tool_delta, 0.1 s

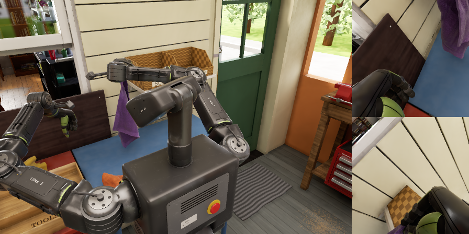R -243 332 1027, 1 76 65, -16 -64 76, 0, tips 11 38 125, 22 48 125, 3 51 127, -12 47 122, -28 49 109. L -474 539 908, 3 100 0, -9 1 -100, 38, tips 15 -20 124, 21 -73 125, 4 -73 125, -12 -74 122, -28 -76 109. Base. Camera 1536, -1 46 89, 100 2 0

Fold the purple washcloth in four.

R500500500t508535483i497482492m502489495r500500500l500500500 L513490497501516496501t500500500i500500500m500500500r500500500l500500500 B500500500
